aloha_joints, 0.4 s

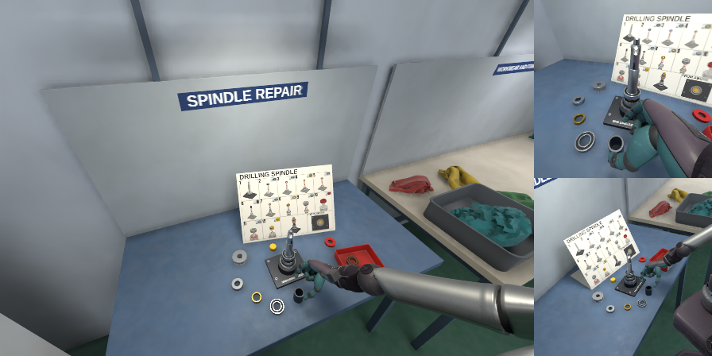R joints 71 60 62 129 -1 10 -38, 401 76 70, -21 54 -82, 93 38 0, 39, tips 15 10 124, 15 84 126, 7 44 74, -10 40 66, -22 39 60. Torso joints 663. Base. Camera 29 160 765, 81 7 -58, 8 -100 0
[1.237, 1.048, 1.075, 2.251, -0.020, 0.168, -0.663, 0.40, 0.015, 0.010, 0.124, 0.015, 0.084, 0.126, 0.007, 0.044, 0.074, -0.010, 0.040, 0.066, -0.022, 0.039, 0.060, 0.663, 0.000, 0.000, 0.000]

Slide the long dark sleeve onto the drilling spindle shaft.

[1.225, 1.073, 1.050, 2.272, -0.034, 0.127, -0.675, 0.40, 0.015, 0.009, 0.124, 0.015, 0.083, 0.126, 0.007, 0.043, 0.073, -0.010, 0.040, 0.066, -0.021, 0.039, 0.060, 0.663, 0.000, 0.000, 0.000]
